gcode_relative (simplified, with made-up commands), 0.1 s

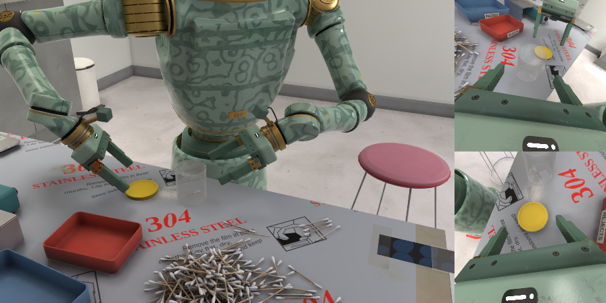R 340 -357 669, 15 61 -77, 97 -24 0, 100. L 432 -162 695, -15 -89 -42, -99 17 0, 101. Camera 1153 -435 1134, -82 33 -46, 38 93 0

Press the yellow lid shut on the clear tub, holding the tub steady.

T1 G91 G1 X1.3 Y2.7 Z-2.3
T2 G91 G1 X-0.5 Y-3.1 Z-2.2
